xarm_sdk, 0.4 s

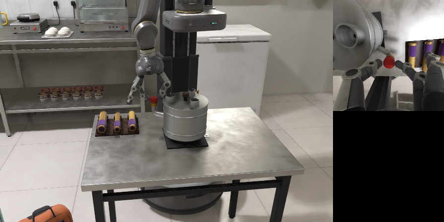R 400 -281 165, 5 11 -99, -32 -94 -12, 33, tips 0 -29 175, 30 102 173, 0 27 178, -30 102 173. Camera 1548 -587 663, -86 27 -43, 30 95 0
arm.set_servo_cartesian([399.9, -281.3, 165.0, -173.4, -0.5, -18.8])
arm.set_gripper_position(186)
arm.move_thumb(0.0, -29.1, 174.7)
arm.move_index(30.3, 102.0, 173.4)
arm.move_middle(0.0, 27.5, 177.6)
arm.move_ring(-30.3, 102.1, 173.4)

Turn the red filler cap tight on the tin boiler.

arm.set_servo_cartesian([400.3, -281.2, 162.9, -173.2, -0.1, 29.6])
arm.set_gripper_position(179)
arm.move_thumb(0.0, -28.5, 175.3)
arm.move_index(30.3, 102.4, 173.1)
arm.move_middle(0.0, 26.5, 177.3)
arm.move_ring(-30.3, 102.5, 173.1)
